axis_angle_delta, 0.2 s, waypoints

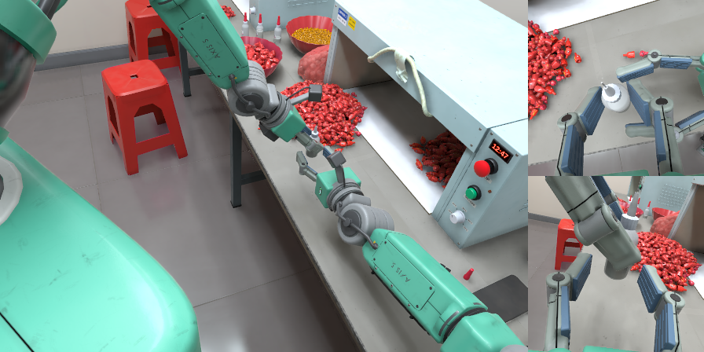R 620 18 114, 54 84 -10, 84 -54 0, 50. L 627 29 140, 58 -37 -73, -54 -84 0, 26. Camera 32 -277 699, 57 41 -71, 62 -78 5

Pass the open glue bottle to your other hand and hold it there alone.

right position: 0.8 1.2 0.0; rotation: -0.25 0.24 -0.94 0.1
left position: 0.0 0.0 0.0; gripper: 2.3
